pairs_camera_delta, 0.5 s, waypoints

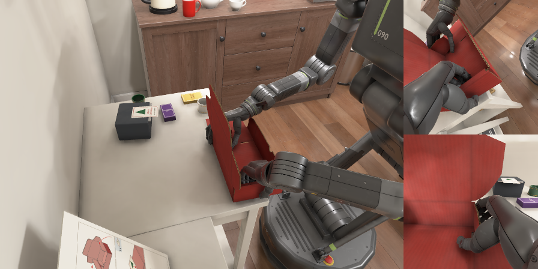R 65 29 911, -28 96 -2, -94 -28 -20, 54, tips 21 14 124, 20 86 126, 4 80 125, -12 78 121, -27 80 109. L 164 158 773, -4 76 65, 22 64 -74, 24, tips 16 -32 123, 21 -70 125, 4 -70 125, -13 -71 121, -28 -69 109. Base. Camera 1444, 0 -73 -68

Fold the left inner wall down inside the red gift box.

R: position x=+2 y=+4 z=+3 rotation rx=+0.6 ry=-0.2 rz=+0.1 grip=+2 thumb thumb_x=-6 thumb_y=-4 thumb_z=+0 index index_x=+0 index_y=-1 index_z=+0 middle middle_x=+0 middle_y=+0 middle_z=+0 ring ring_x=+0 ring_y=+0 ring_z=+0 little little_x=+0 little_y=+0 little_z=+0 | L: position x=+1 y=+1 z=-6 rotation rx=+0.0 ry=+0.0 rz=-0.1 grip=-17 thumb thumb_x=+1 thumb_y=-16 thumb_z=-5 index index_x=-1 index_y=+12 index_z=-3 middle middle_x=+0 middle_y=+9 middle_z=-2 ring ring_x=+0 ring_y=+2 ring_z=+0 little little_x=+0 little_y=+3 little_z=+0 | base forward=+0 left=+0 turn_left=+0.0
